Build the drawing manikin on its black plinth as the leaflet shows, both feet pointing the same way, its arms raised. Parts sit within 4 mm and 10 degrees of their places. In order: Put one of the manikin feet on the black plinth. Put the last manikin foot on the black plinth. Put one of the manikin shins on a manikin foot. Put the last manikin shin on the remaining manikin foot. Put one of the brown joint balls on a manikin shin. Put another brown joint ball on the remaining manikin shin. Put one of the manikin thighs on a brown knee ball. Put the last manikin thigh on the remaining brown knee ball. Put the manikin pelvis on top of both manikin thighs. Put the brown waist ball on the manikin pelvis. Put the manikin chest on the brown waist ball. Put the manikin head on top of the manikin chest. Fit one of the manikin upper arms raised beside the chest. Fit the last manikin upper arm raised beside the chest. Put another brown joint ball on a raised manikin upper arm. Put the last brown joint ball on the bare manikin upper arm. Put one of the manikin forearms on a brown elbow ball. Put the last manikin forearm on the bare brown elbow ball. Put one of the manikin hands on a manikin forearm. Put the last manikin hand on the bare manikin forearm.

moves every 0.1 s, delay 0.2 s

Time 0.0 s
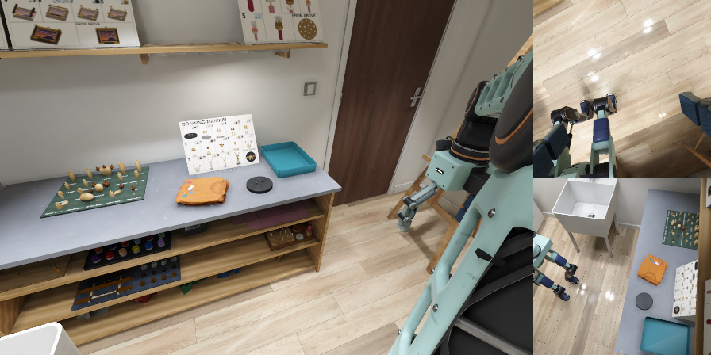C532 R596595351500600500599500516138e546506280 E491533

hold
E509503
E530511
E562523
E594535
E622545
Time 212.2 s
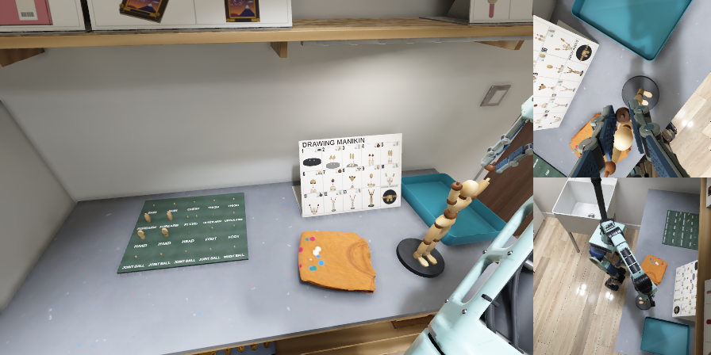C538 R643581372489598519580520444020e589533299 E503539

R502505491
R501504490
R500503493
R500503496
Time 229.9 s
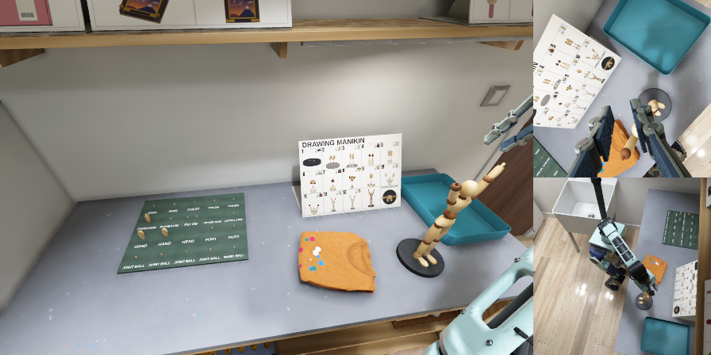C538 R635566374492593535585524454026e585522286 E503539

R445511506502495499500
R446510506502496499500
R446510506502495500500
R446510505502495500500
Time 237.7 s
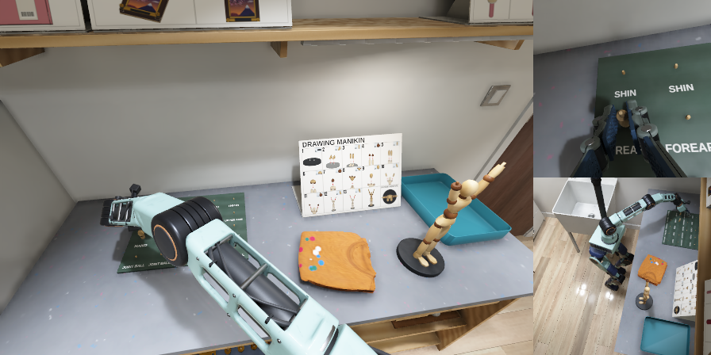C538 R386666401479575563595501530016e467577313 E503539

Re491501487
Re491501487
R501500501e492502488
R501491501e496495491
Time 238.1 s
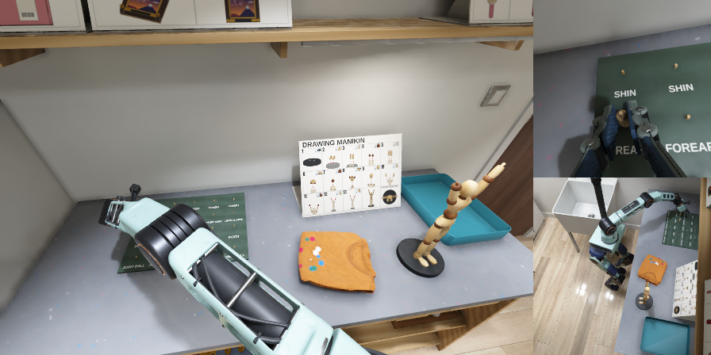C538 R386666401480575563595501530016e463577308 E503539

R502479501
R507465499500498499500
R512456496500497497500
R522452495500497497500
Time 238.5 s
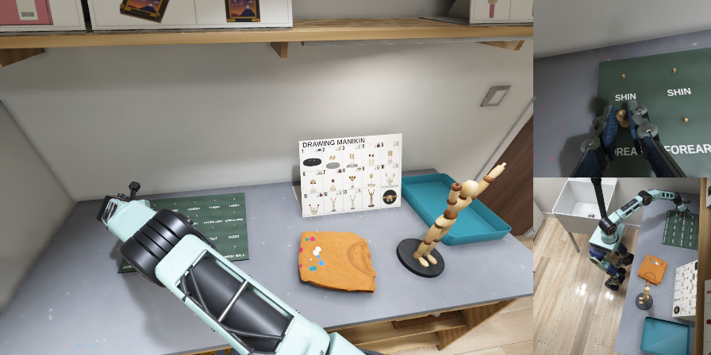C538 R386662401480575563596500530016e461574305 E503539

R531456493499497497500
R539461492499497497500
R542466491499497497500
R545469491500497497500
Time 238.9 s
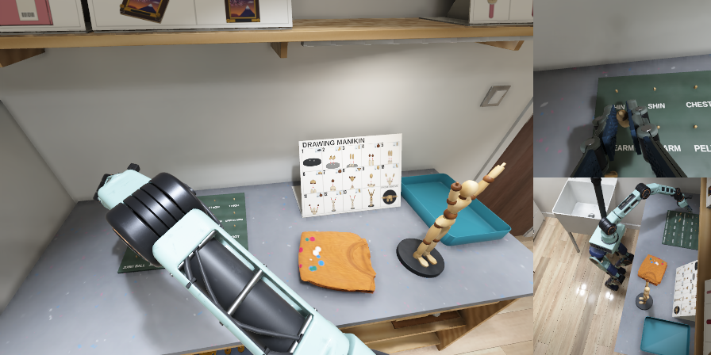C538 R395643400479575563594497534016e468552301 E503539

R546471491500498497500
R546471491499498497500
R545471491499497497500
R546471491499497497500
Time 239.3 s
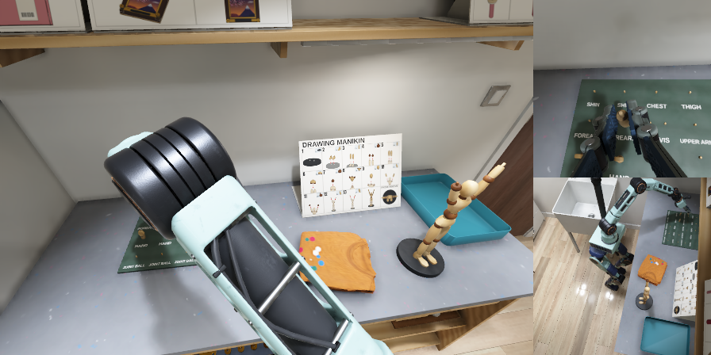C538 R414629396479575562592494539016e480532295 E503539

R546471491499497497500
R545471491500497497500
R546470491500497497500
R546471491499497497500
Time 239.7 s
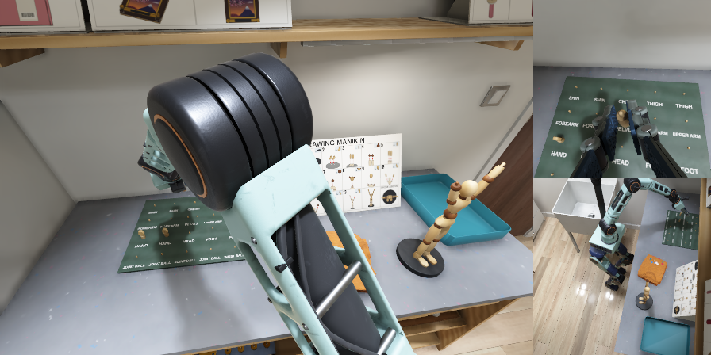C538 R434616392479576561590491543016e496517290 E503539

R546472492499497498500
R547473491500497498500
R547474490500497497500
R548475491499497497500
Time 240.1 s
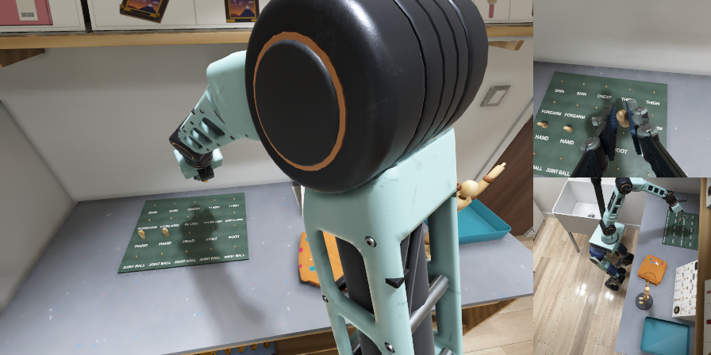C538 R455603388479577560587488547016e514507283 E503539

R549476492499497497500
R549477491500497497500
R549479490500497498500
R551480490499497498500
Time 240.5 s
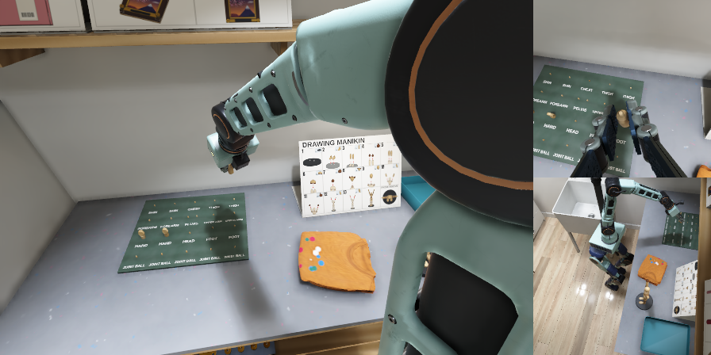C538 R476592384479578559585484551016e528502271 E503539

R551482491499497497500
R552484491500497497500
R552485491500497497500
R553487490500497497500
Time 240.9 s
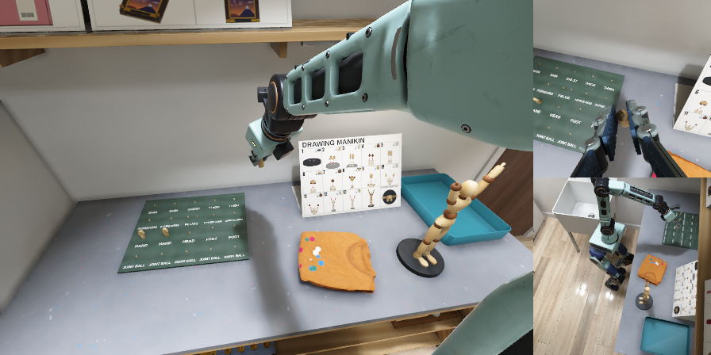C538 R497583380478578558581482555016e535501259 E503539

R552489490499497497500
R554491490499497498500
R554492490500497498500e510501491
R553494490500497497500
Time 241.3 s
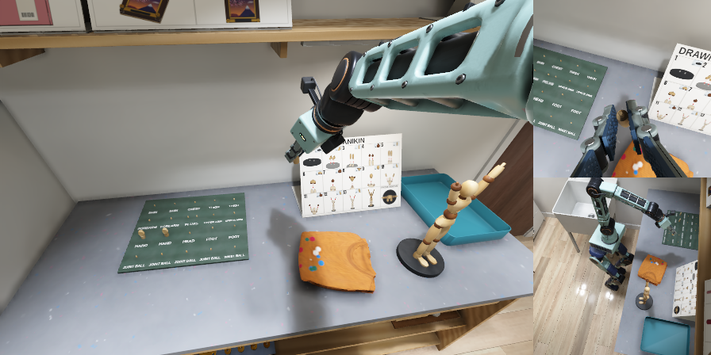C538 R520577376478579557578479559016e539501250 E503539

R552495490500497497500
R554497490500497497500
R554498490500497497500
R554499490500497498500
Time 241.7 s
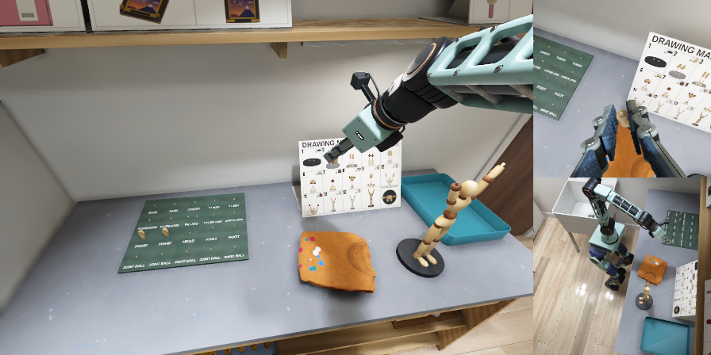C538 R544574371478579557574476563016e542501247 E503539

R554499489500497498500
R554500490500497497500
R554499490500497497500
R554500490499497498500
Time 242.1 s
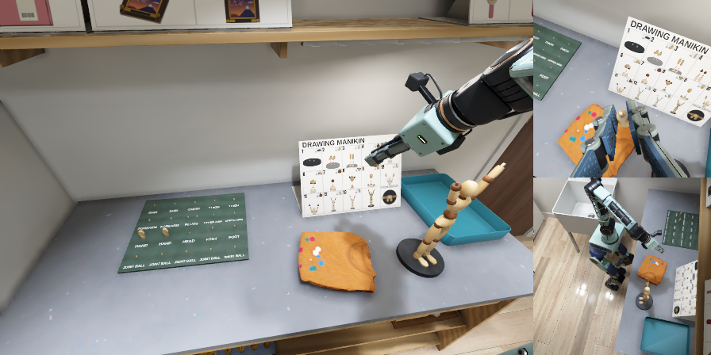C538 R567574367477580556570474566016e542501251 E503539

R555500490500498498500
R554502490500498498500
R552505491500497498500
R542509494500498498500
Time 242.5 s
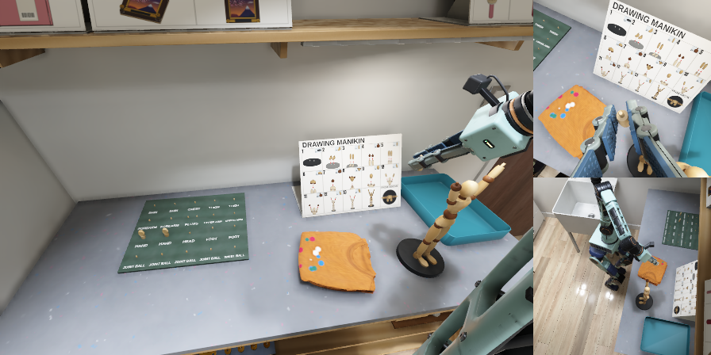C538 R591573362477581555566472569016e542502267 E503539

R528512497500499498500
R514509498
hold
R500501500500500500500
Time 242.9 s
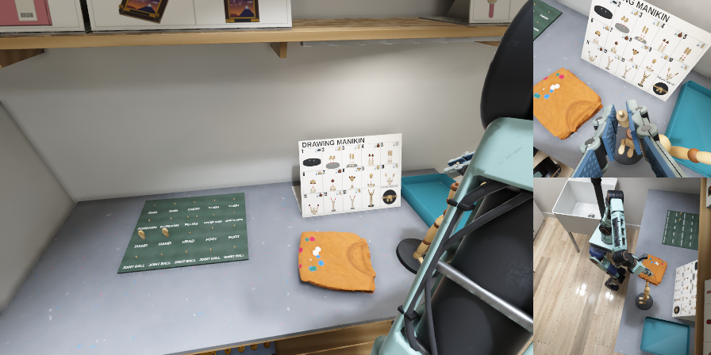C538 R609577359477581554563470572016e547506284 E503539

hold
hold
R501501500501500499500
R503504498501500497500
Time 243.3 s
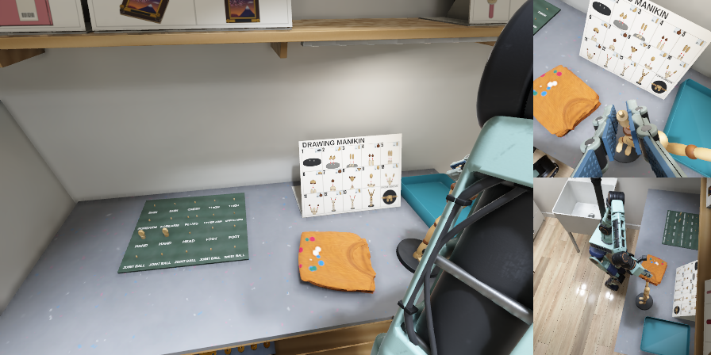C538 R610578359477581554563470572016e547506285 E503539

R503505498
R502504499500501499500
R502504500
R502505500
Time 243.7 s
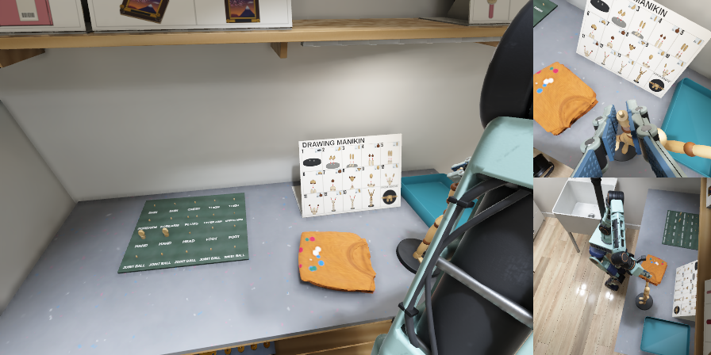C538 R611579359479581555562468571016e547506284 E503539

R502505501
R502505501
hold
R501502500
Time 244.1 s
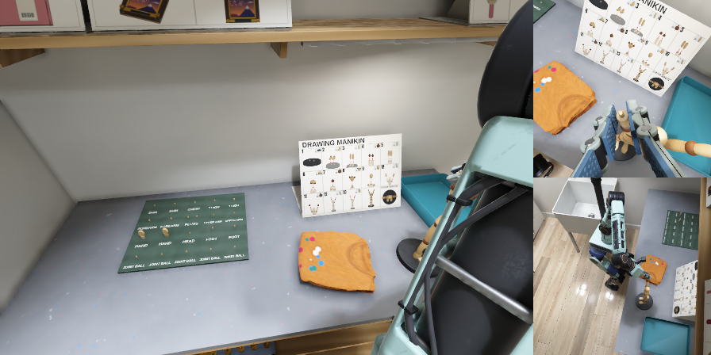C538 R612581359480581555562468571016e548506285 E503539

hold
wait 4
R499499500
hold
R499500499
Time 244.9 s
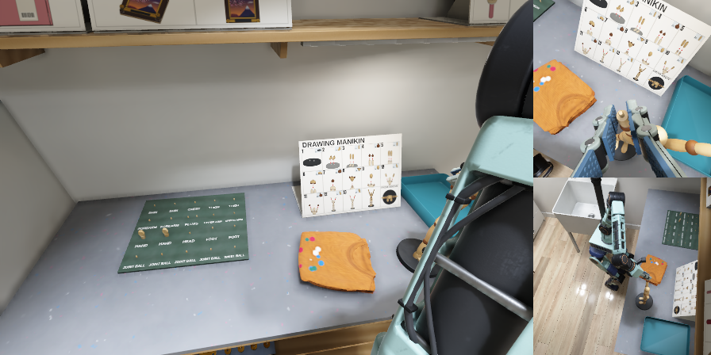C538 R612582359480581555562468571016e548507286 E503539

hold
hold
R501502500
R502504501
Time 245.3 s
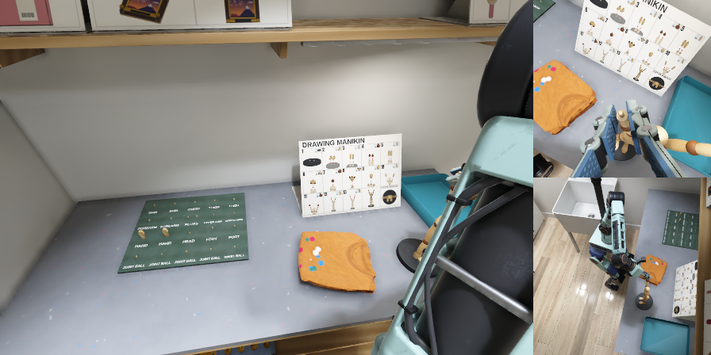C538 R612582359480581555562468571016e548507285 E503539

hold
R501501500500500500510
R500500500
hold
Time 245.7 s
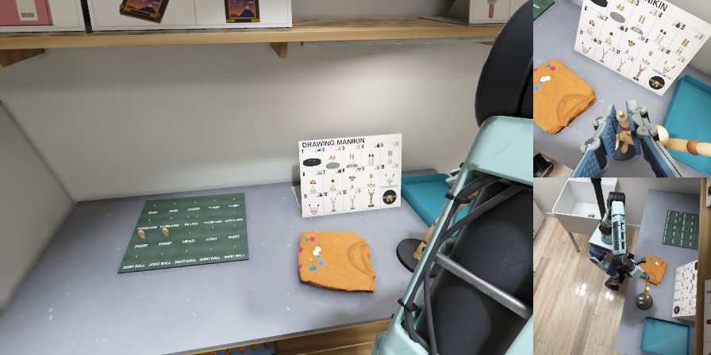C538 R613583359480581555562468571016e548507286 E503539

hold
hold
hold
R496489498
R490479497
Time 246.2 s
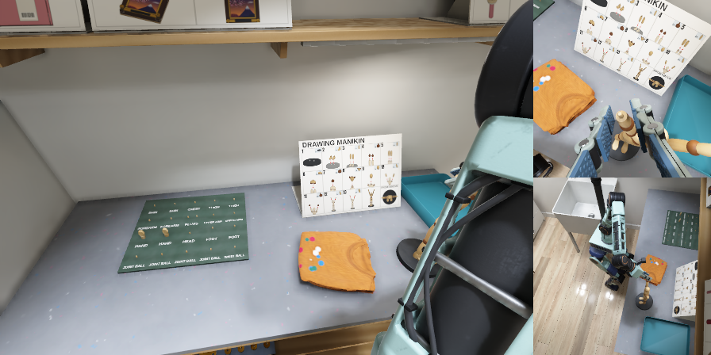C538 R613583359480581555562468571026e548507286 E503539

R477480498498502501500
R465488501496505502500
R455500505495505502500
R450511506496504501506
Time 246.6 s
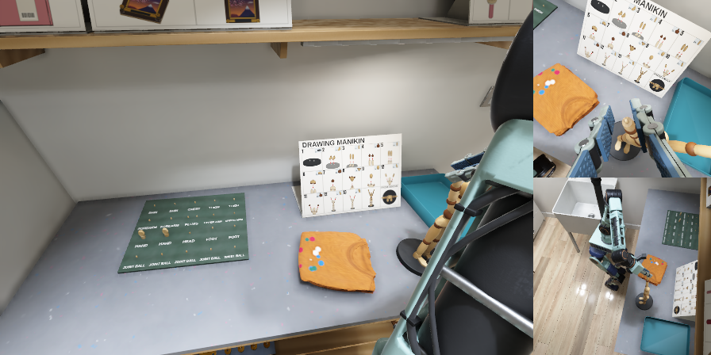C538 R608577358480582554564469571026e545504280 E503539

R448518507496504501500
R447520507496504502500
R449519507496505502500
R449520507496505502500
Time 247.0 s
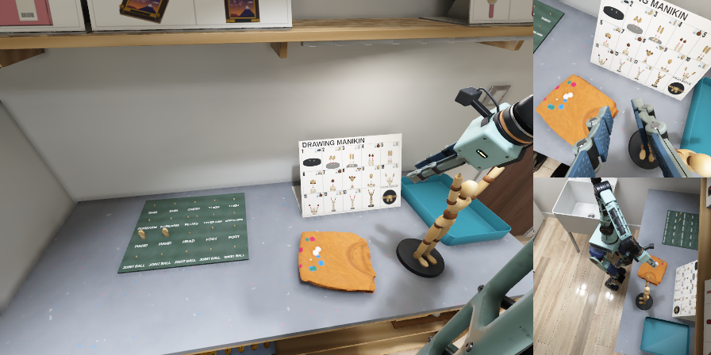C538 R586580361482585550569474567032e541501262 E503539

R447520507496505502500
R448520507496505502500
R449520507496505501500
R448520507496505501500
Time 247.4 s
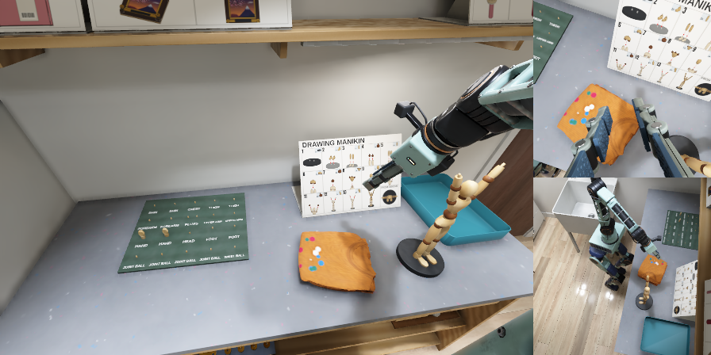C538 R564589364484587546575480563032e542501255 E503539

R448520507496505502500
R448520507496505502500
R448520507496506502500
R449520507497506502500
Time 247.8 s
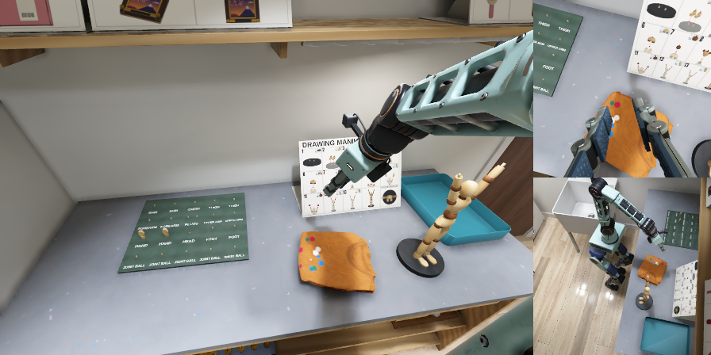C538 R541598367486590542580485558032e540501257 E503539

R450519507497505501500
R448519507497505501500
R448520508497505501500
R449520508496506502500
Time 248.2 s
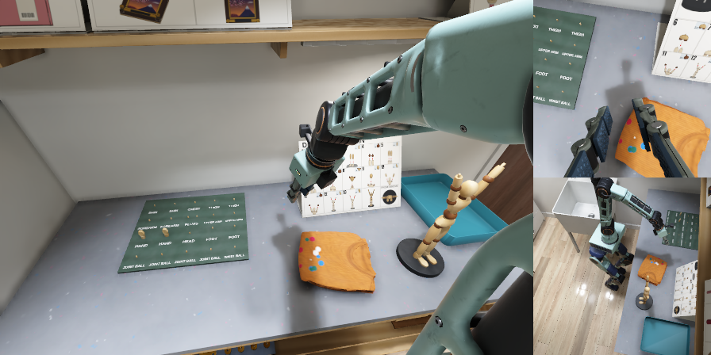C538 R519607370488592538585489552032e534501266 E503539

R449520507496506502500e472509525
R449519507497505501500e469510523
R448519507497505501500
R449520508497506501500
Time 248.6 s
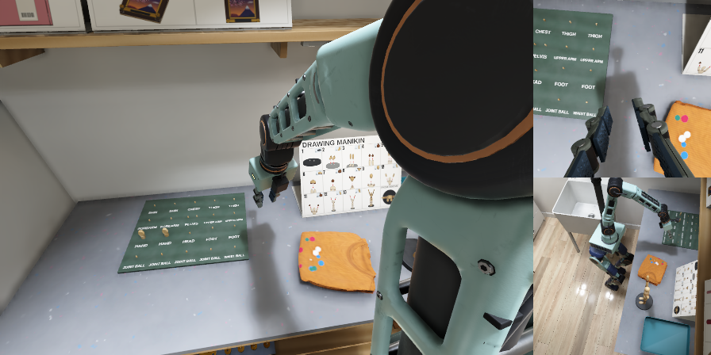C538 R496615373490594533589494545032e524504277 E503539

R449520508497506501500
R449519507497505501500
R449520507497505501500
R449520508498506501500
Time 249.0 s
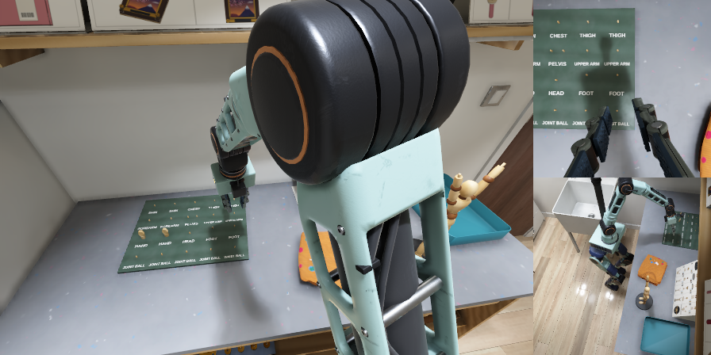C538 R473624376493595529593496537032e509511288 E503539

R448520508498506501500
R448520507497505501500
R448520508497505501500
R448520508497506501500
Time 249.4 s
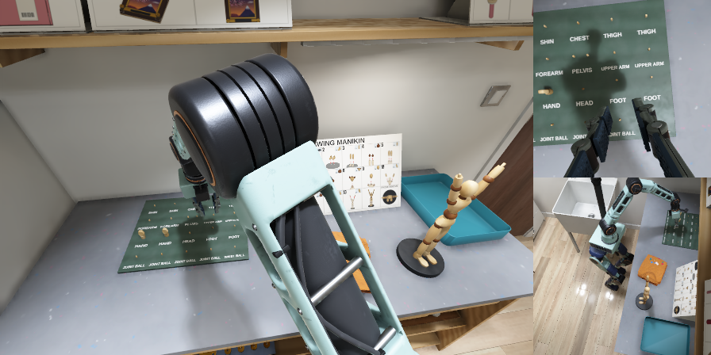C538 R451633379495597525596498529032e494522296 E503539

R449520507498505501500
R449521507498504500500
R450523508498505500500
R454526508498505501500
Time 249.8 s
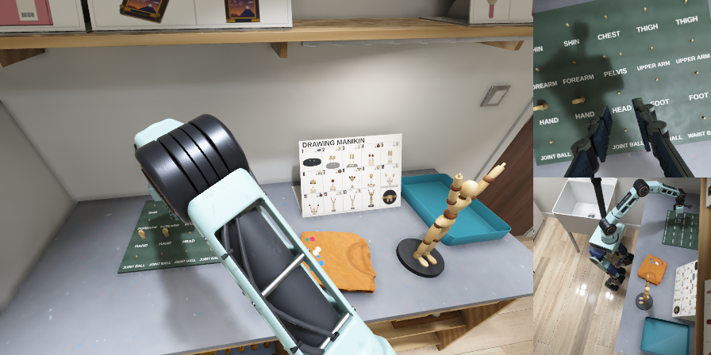C538 R428642382496598520598499521032e480538303 E503539

R468523506499504501500
R481518504500503501500
R492509502
R498503501
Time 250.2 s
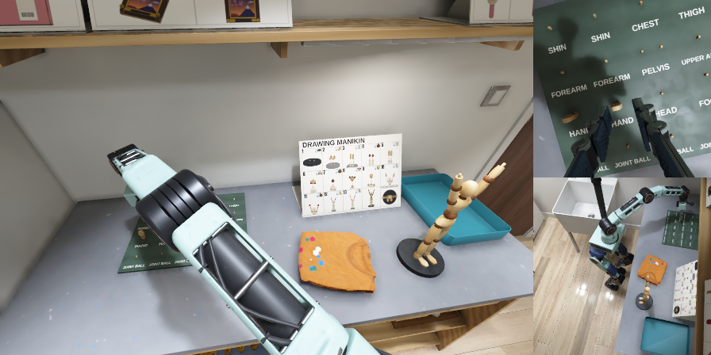C538 R410652384499599516599499514032e469562310 E503539

hold
hold
hold
hold
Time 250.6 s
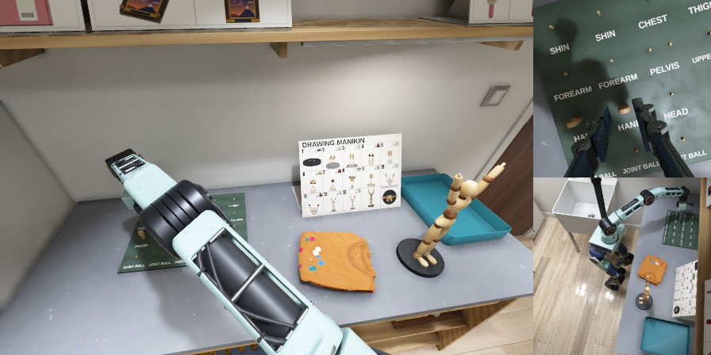C538 R408655385498599517599500512032e468566311 E503539

R500507500500499501500
R501515499
R501519499
R500518499
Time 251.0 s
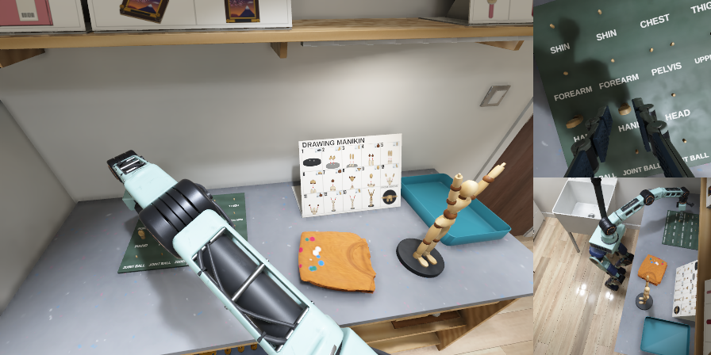C538 R408657385497599517599501513032e468566311 E503539

R500514500
R500509500
hold
R500501500
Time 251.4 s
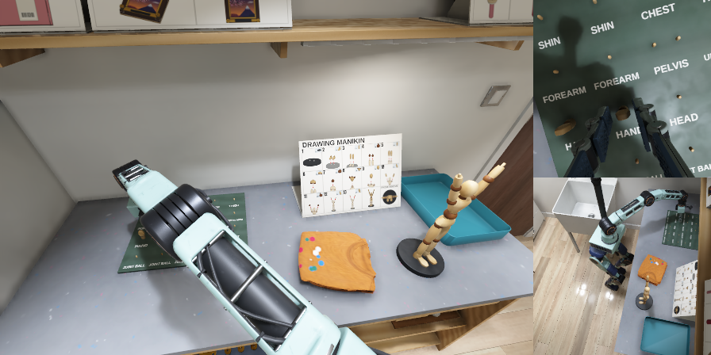C538 R408664384497599517599501513032e468569311 E503539

R500500500500500500468
hold
hold
hold
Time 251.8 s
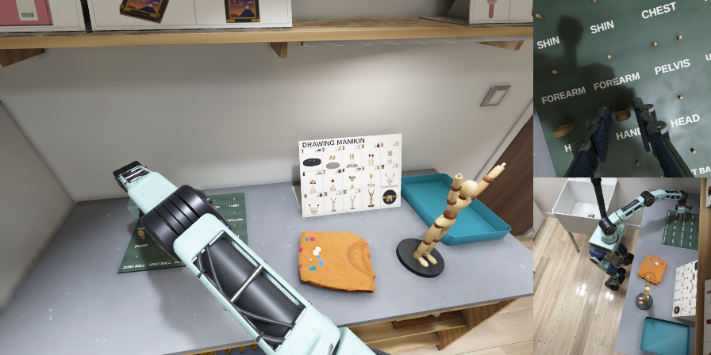C538 R408664384497599517599501513029e468569312 E503539

hold
hold
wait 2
R501489500
R505477499500499499500
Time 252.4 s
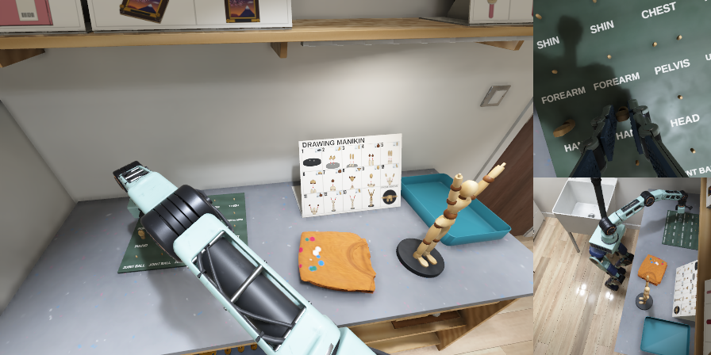C538 R408664384497599517599501513019e468569311 E503539

R519469497500499498500
R534469495500499497500
R544470494500499497500e515451484
R547474493500499497500e517456484
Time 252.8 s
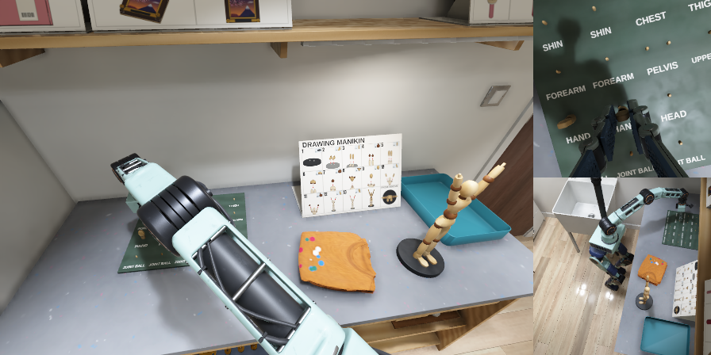C538 R412656384498598517599499514019e470561310 E503539

R548476493500499497500
R549477493501499496500
R549477493500499496500
R549477493500499496500
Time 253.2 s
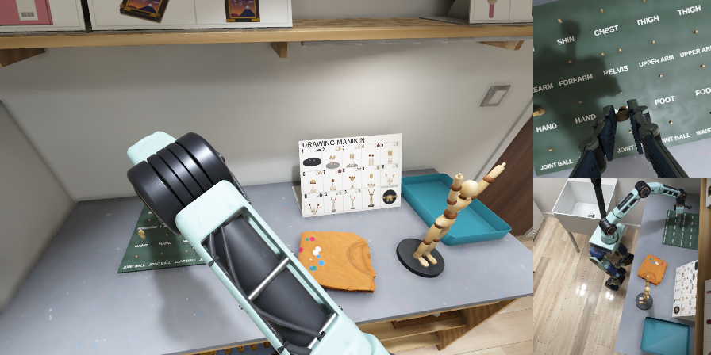C538 R431644381501598518599496516019e478540303 E503539

R549477494500499496500
R548478493500499496500
R548477494500499496500
R549477494500499496500
